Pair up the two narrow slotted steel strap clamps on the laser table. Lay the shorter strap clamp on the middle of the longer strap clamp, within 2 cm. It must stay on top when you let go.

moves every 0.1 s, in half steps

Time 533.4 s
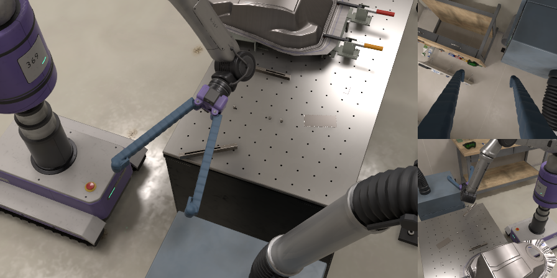C555 R448806423447515416584526452190e444702532

R499496501500500500460
R505494510503500494460
R514490526508500485460
R523484546514500472460
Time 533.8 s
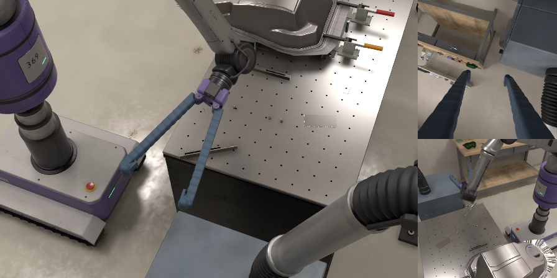C555 R450805427449522417586522453138e443697534

R532482559520500464460
R540478569524502456460
R546480577528504452460
R548480581529506451460
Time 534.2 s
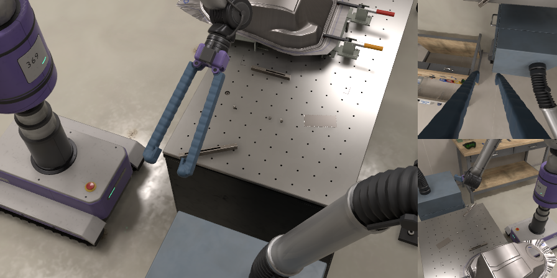C555 R458802440459546421589504455068e433672544

R549482586529506448471
R554484592530508446500
R555484594532510448500
R555486594533512449500
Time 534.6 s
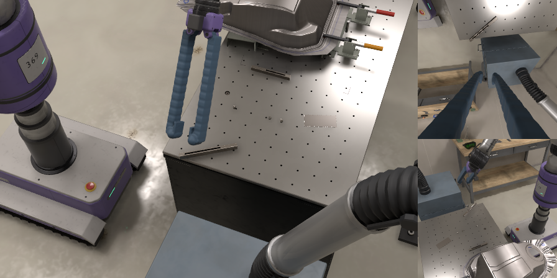C555 R471799463481575437583477448039e416649550

R556490592532512450500
R556490592530512452500
R555492594532514453500
R555496594533514455500
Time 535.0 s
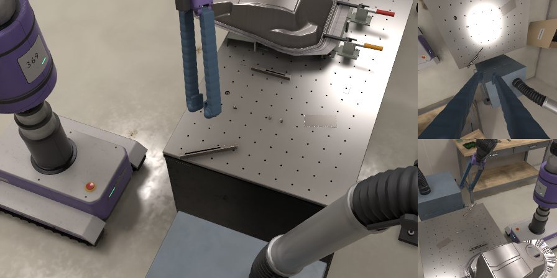C555 R483797483505589454566463435039e400634554

R555498594532516456500
R557500595532516459500
R555504594532516462500
R555508591531518463500
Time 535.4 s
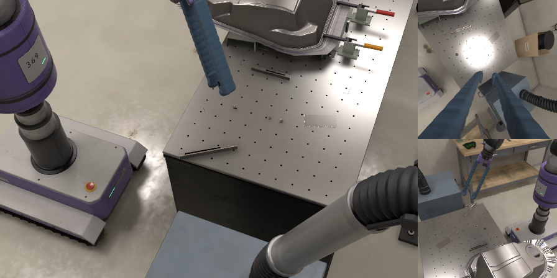C555 R495798504527592471546461420039e391628556

R555510594531520463500
R554514595531520463500
R554518592531520466500
R554524590530520468500
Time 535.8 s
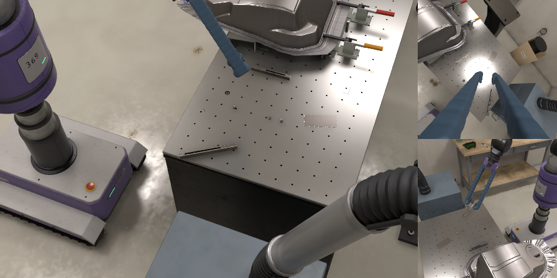C555 R507801524546587484523471407039e390627558

R552532591528524469500
R551538595526526469500
R550544603523526469500
R549550594523526469500
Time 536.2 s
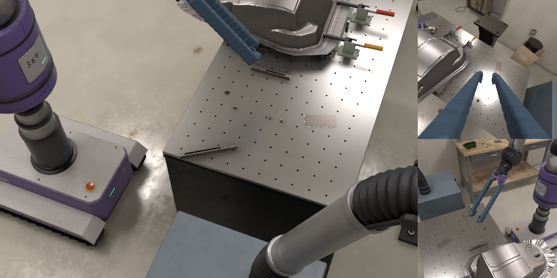C555 R517808541560579488502484401039e399632563

R547558579521528471500
R543566569516528471500
R532570557509526473500
R524572541505524474500
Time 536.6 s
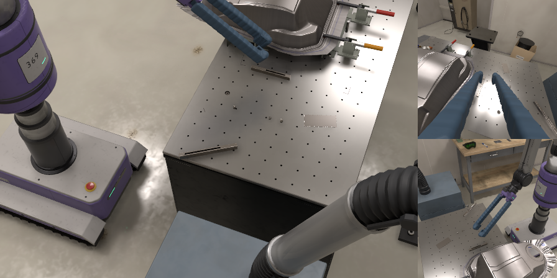C555 R526822556572568482478497402039e419648576

R515570528500522479500
R508566518498520482500
R502550510495514485500
R499534504494510489500
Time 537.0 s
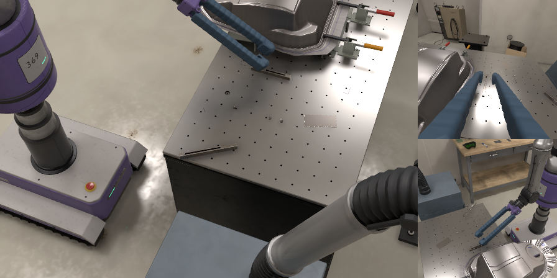C555 R529837561577557470464500407039e435668590

R499520501497506494500
R499508501
R500500500500500497500
hold
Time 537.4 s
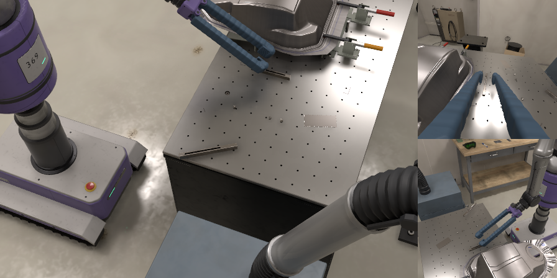C555 R529839560577555468462500408039e438674593

hold
R497496500
hold
hold
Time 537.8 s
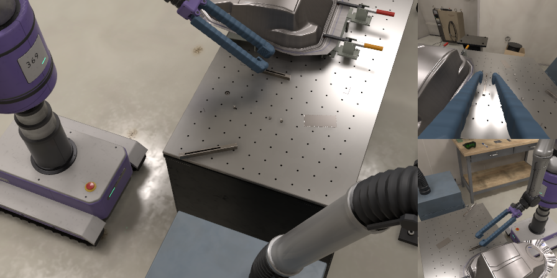C555 R529839561578555468462500407039e438674593

hold
R499494501
hold
R497494500
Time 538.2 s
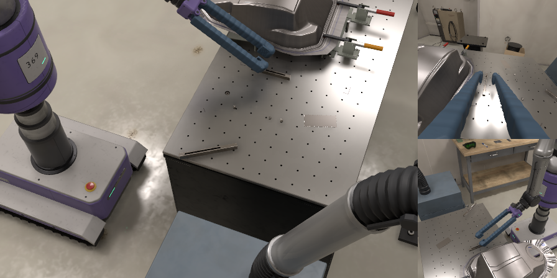C555 R529839561578555468462500407039e438674593

hold
hold
R507512501
R516530504499502501500
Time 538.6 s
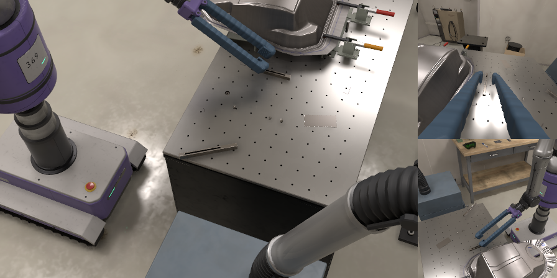C555 R529840561578555468462500407039e439675593

R518540501
R517538499
R513530495
R510520495
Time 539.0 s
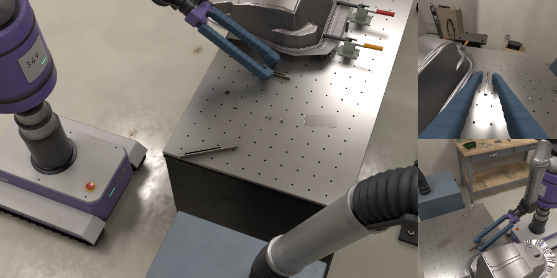C555 R534849560577555467461499408039e443683594

R503510497
hold
hold
R499496501
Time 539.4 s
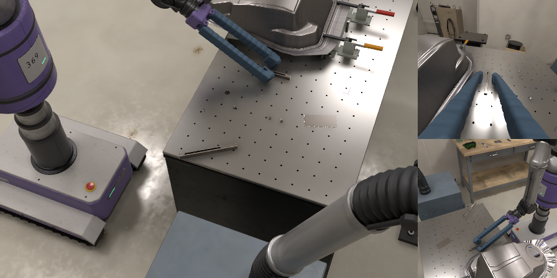C555 R534850560577555467461500408039e444685593

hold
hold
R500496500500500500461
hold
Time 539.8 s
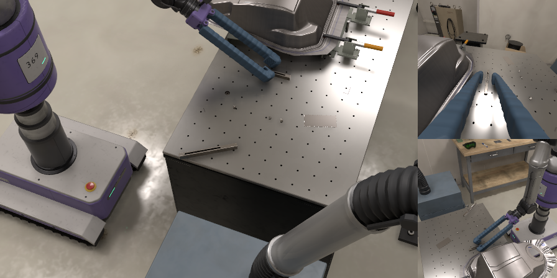C555 R534850560577555467461500408037e444685593

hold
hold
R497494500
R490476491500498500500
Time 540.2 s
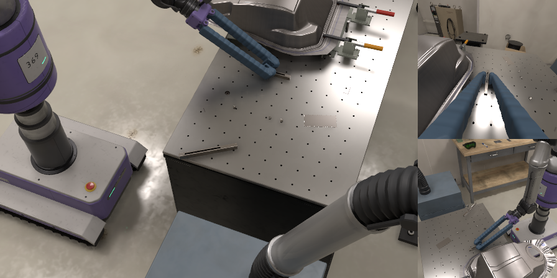C555 R534850560577555468461499408011e444685593

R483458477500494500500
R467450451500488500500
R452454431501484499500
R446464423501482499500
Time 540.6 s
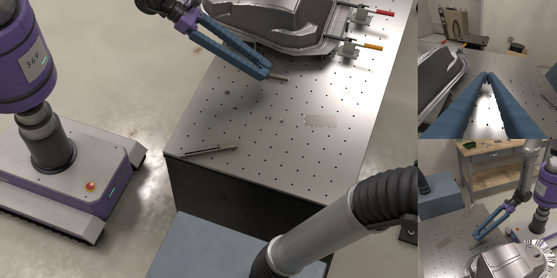C555 R526840548580555475470500405000e440675578

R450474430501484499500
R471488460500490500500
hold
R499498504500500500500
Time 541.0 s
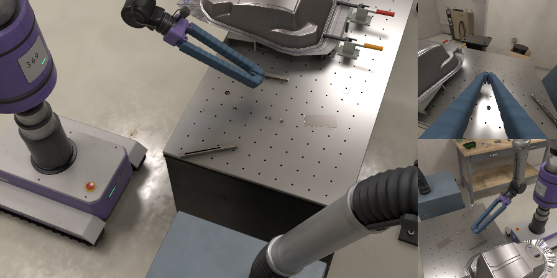C555 R521839541581555480476500403000e437672562

hold
hold
hold
R508496512500502500539
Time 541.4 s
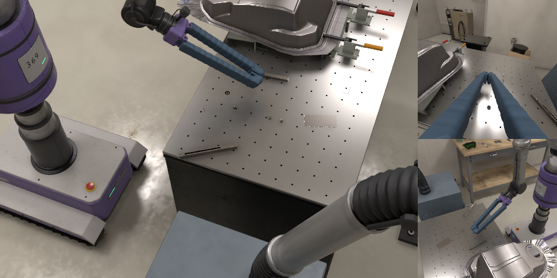C555 R521839541581555479475500403000e437673562

R518496528
R526498543500502500500
R530500547500504500500
R532506551500504500500
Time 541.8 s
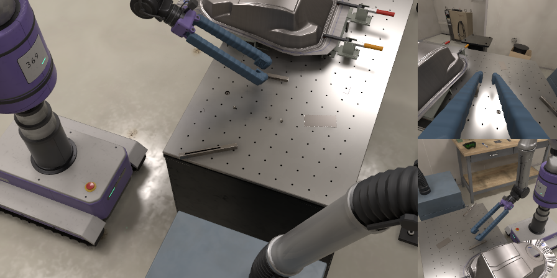C555 R526839548581555478474500403039e438673572

R531512550
R521522536500502500500
R514528523
R506530511
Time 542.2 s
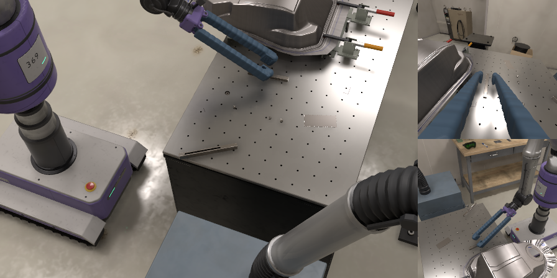C555 R532845557580555477472500404039e441678581

R500528503
R499524501
R499516501
R497506500
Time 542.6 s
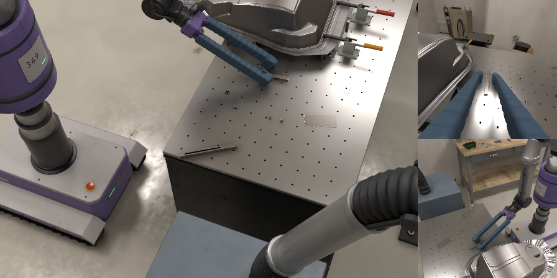C555 R532850557580555477472500404039e445684582

R499500501
hold
hold
R499496499
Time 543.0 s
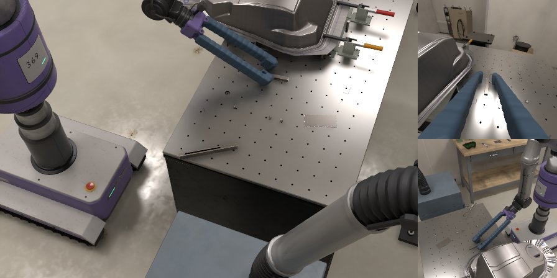C555 R532851557580555477472500404039e445684582

hold
hold
hold
R499498499499500499461
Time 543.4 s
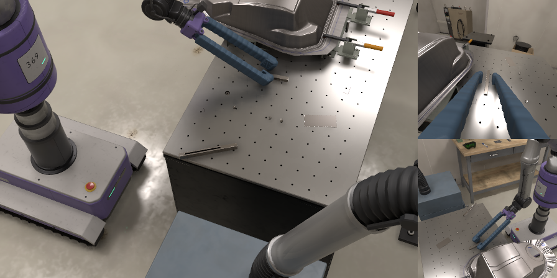C555 R532850557580555477472500404039e445684581

R497498497
hold
hold
hold
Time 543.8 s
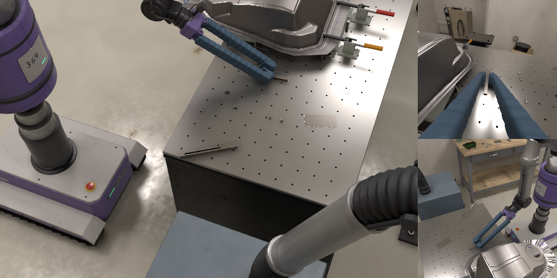C555 R532851557580555477472500404012e445685581

hold
hold
R492478490
R483460477500496500500
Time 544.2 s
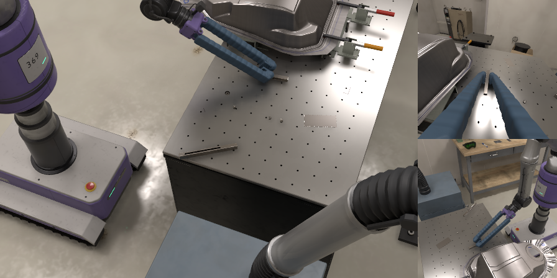C555 R531848555581555477473500404012e444684581

R468450455501492501500
R456452435501486501500
R447464424500484500500
R446472423501484499500
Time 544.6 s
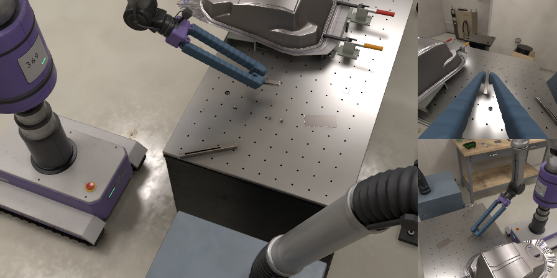C555 R521840541582555485482500402012e438674561

R446478426501484499500
R446482426500486500500
R447486424500486500500
R447490424500484500500
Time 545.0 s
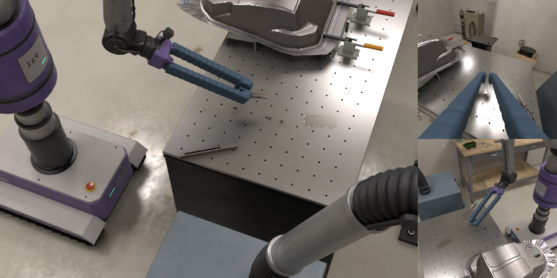C555 R510837525583555493492500400012e428671533

R446494423500484500500
R444494425500486500500
R446496426500486500500
R446500423501484501500
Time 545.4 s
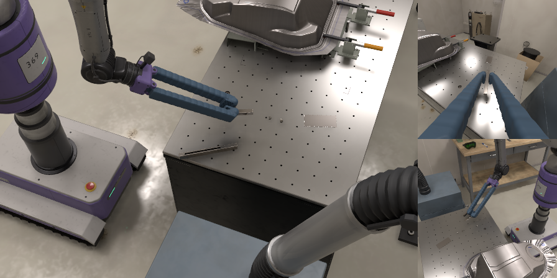C555 R499837508583555503504499400012e414671507

R445502420501484501500
R443506420500484500500
R443510423500486500500
R453516436500488500500
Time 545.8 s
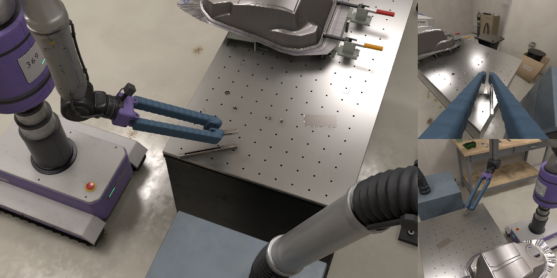C555 R488839492583555512514500401012e396673485

R465518452499492501500
R479518470499496501500
R488512486499498501500
R496506496
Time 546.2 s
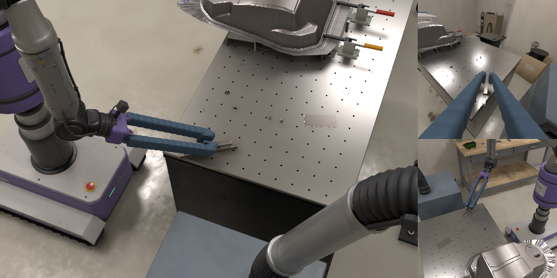C555 R483844484582555516519500402012e390678477

hold
hold
hold
R494502500
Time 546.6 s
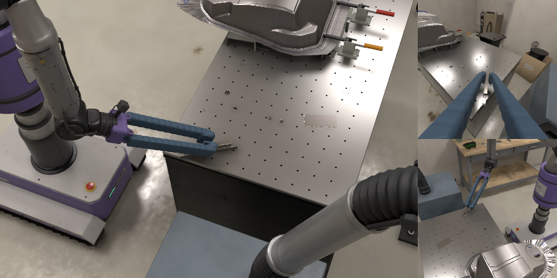C555 R483844485582556516519500402012e390678477

R492510500
R493510502
R496506502
R499502501
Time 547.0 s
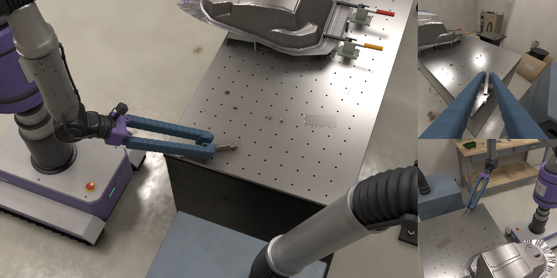C555 R482846485582555516519500402012e390680476

hold
hold
R500496500
hold
hold
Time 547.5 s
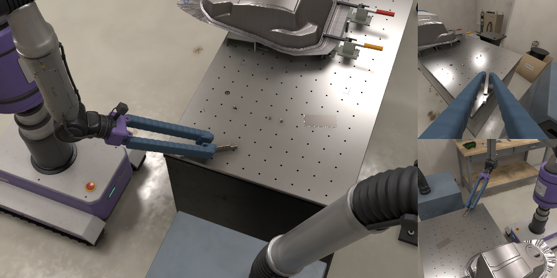C555 R482846485582556516519500402012e390680476

hold
R499498501500500500529
hold
hold
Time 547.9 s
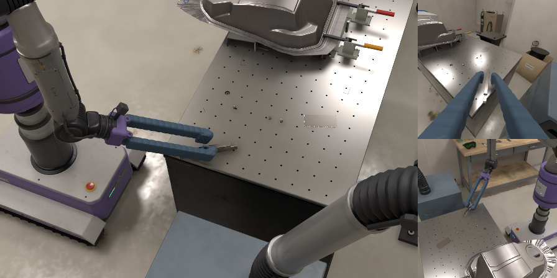C555 R482847485582556516519500402041e390680476

hold
hold
R493484499
R489466498
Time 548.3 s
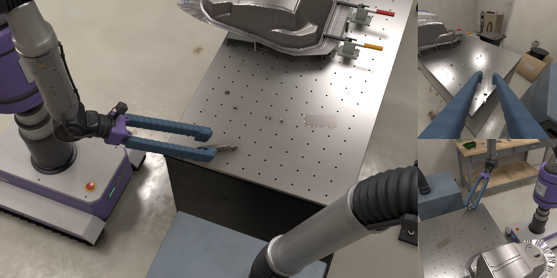C555 R482845484582556516519500402042e390679476

R476442497
R464422495
R459418492
R459426495
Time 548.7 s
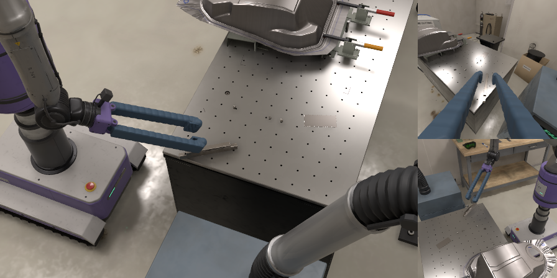C555 R474829483582556515519499402042e381665480

R469442496
R476458497
R486476498
hold
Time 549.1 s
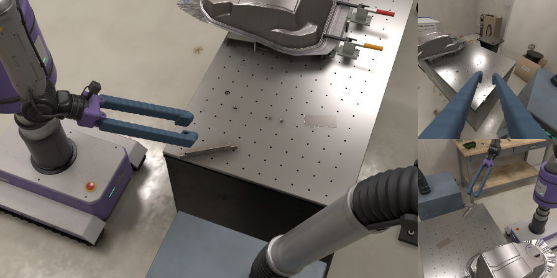C555 R470822482582556516519500402042e373657483

hold
hold
hold
hold
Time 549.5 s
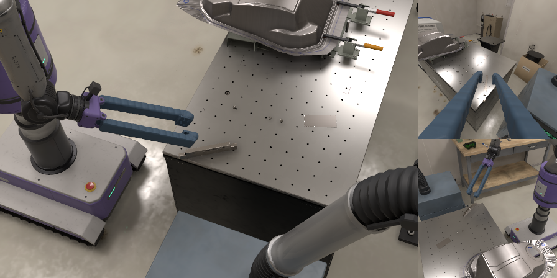C555 R470822482582556516519500402042e373657483

hold
hold
hold
hold
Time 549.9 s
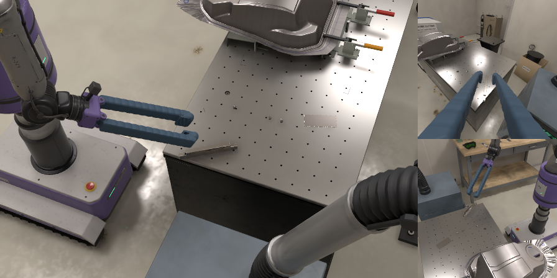C555 R470822482582556516519500402042e373657483

hold
hold
hold
hold
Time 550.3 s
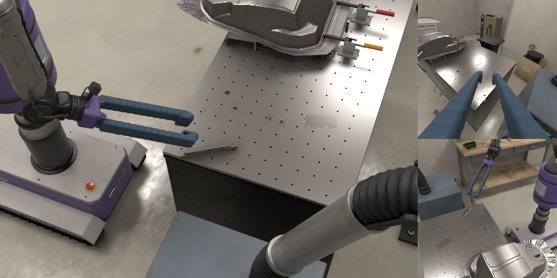C555 R470822482582556516519500402042e373657483

done
